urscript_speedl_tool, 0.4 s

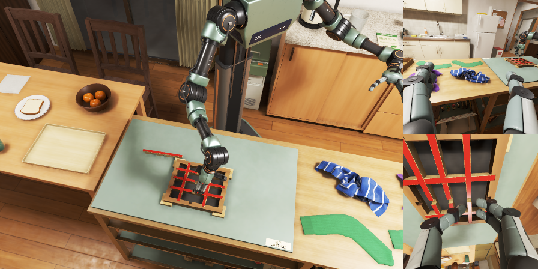R -11 1189 628, -28 96 -2, -20 -7 -98, 18, tips 0 -18 145, 12 17 146, -12 17 147. L 851 1007 999, -44 11 -89, -90 -1 44, 126, tips 0 75 145, 12 -74 147, -12 -74 147. Base. Camera 1290, 0 80 61, 100 0 0

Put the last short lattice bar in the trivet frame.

speedl(in_tool([0.001, 0.002, 0.000, 0.00, 0.00, 0.00]), a=5) # right
rq_move(219) # right
set_thumb([0.000, 0.000, 0.000]) # right
set_index([0.000, 0.000, 0.000]) # right
set_middle([0.000, 0.000, 0.000]) # right
speedl(in_tool([0.000, -0.001, 0.001, 0.00, 0.00, 0.00]), a=5) # left
rq_move(0) # left
set_thumb([0.000, 0.000, 0.000]) # left
set_index([0.000, 0.000, 0.000]) # left
set_middle([0.000, 0.000, 0.000]) # left
set_base([-0.016, 0.014, -0.136])
